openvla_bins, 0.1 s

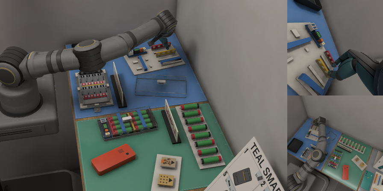R 86 -197 1729, 31 63 71, -35 -62 70, 7, tips 13 26 104, 13 53 106, 5 37 62. Base. Camera 1043, 1 -75 -66

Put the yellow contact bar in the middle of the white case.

128 128 128 128 128 128 21 128 128 128 128 128 128 128 128 128 128 128 128
